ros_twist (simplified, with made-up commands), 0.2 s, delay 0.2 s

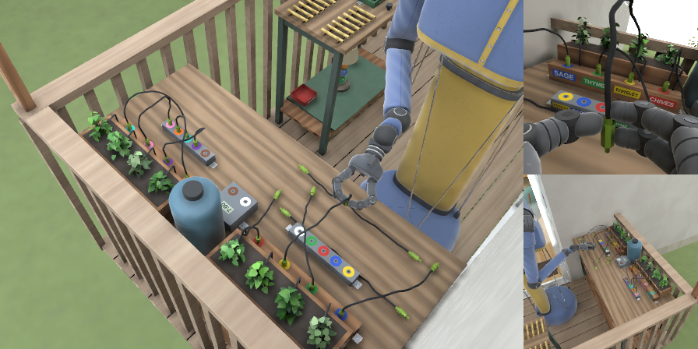R 644 -21 951, 94 17 -30, 22 -97 12, 6, tips 0 -19 157, 15 6 160, -15 13 159. Base. Camera 1377 342 2195, -41 -41 -81, -70 71 0

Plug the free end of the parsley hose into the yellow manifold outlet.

twist: {linear: {x: 0.158, y: 0.188, z: -0.051}, angular: {x: 0.26, y: -0.30, z: 0.36}}
gripper: {position: 0.000}
thumb: {thumb_x: 0.000, thumb_y: 0.000, thumb_z: 0.000}
index: {index_x: 0.000, index_y: 0.000, index_z: 0.000}
middle: {middle_x: 0.000, middle_y: 0.000, middle_z: 0.000}
cmd_vel: {linear: {x: 0.000, y: 0.000}, angular: {z: 0.00}}
